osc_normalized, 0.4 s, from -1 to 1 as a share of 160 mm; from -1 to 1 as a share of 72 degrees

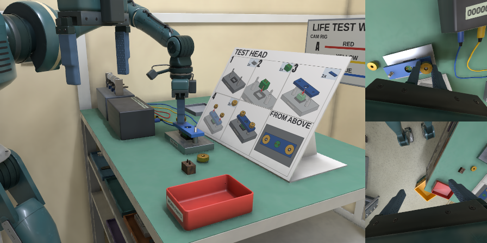R 415 42 1109, 0 0 -100, 0 100 0, 110. L 352 447 918, 0 0 -100, -41 91 0, 28. Base. Camera 776 -362 1178, -44 85 -29, 89 46 -1

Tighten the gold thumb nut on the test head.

[0.000, 0.000, 0.000, 0.000, 0.000, 0.000, -1.00, 0.000, 0.000, 0.000, 0.000, 0.000, -0.712, 1.00, 0.000, 0.000, 0.000]
